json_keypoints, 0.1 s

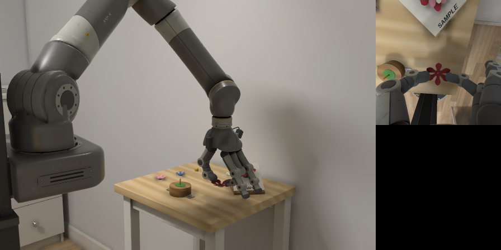R 579 20 63, 1 0 -100, 18 -98 0, 33, tips 0 -30 158, 30 112 167, 0 26 160, -30 112 167. Base. Camera -236 -923 500, 58 79 -20, 81 -59 0
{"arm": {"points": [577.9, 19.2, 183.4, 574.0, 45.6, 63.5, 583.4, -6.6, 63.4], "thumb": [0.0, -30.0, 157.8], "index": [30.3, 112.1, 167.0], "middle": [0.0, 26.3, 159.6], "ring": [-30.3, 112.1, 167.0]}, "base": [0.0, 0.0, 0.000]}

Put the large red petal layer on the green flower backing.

{"arm": {"points": [563.8, 57.9, 204.8, 558.0, 76.4, 84.8, 569.9, 40.3, 84.7], "thumb": [0.0, -28.3, 157.5], "index": [30.3, 109.4, 168.8], "middle": [0.0, 24.1, 159.0], "ring": [-30.3, 110.6, 168.0]}, "base": [-0.2, 0.0, 0.000]}
